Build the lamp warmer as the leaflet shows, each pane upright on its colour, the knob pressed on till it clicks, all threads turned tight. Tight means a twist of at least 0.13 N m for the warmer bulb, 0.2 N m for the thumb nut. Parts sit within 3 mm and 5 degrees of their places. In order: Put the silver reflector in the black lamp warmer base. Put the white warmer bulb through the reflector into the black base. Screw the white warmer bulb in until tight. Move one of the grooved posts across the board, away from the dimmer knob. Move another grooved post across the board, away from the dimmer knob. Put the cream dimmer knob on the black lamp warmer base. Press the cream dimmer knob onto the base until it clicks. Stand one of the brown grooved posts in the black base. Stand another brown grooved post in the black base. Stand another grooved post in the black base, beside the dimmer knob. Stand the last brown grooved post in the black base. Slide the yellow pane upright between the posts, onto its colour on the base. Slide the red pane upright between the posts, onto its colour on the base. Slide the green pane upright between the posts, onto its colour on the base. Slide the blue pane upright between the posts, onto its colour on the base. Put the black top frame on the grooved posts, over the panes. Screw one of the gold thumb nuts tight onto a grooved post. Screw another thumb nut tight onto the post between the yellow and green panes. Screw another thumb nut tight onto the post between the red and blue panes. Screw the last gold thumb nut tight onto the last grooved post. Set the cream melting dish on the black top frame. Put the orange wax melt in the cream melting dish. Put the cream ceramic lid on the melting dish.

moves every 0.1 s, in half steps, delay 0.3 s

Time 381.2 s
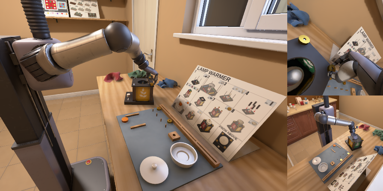C527 R514581441500600500600500497009t511524604i514553605m505537553r491536547e477512371

R498498502500524500500
R498498502500532500500
R498498502500536500500
R498498502500528498500
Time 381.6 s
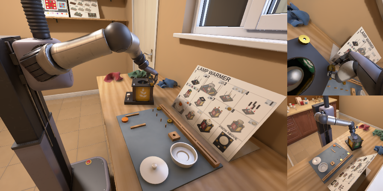C527 R514581441500600500600500495009t512524604i514553605m505537553r491536547e477512372

hold
hold
hold
hold
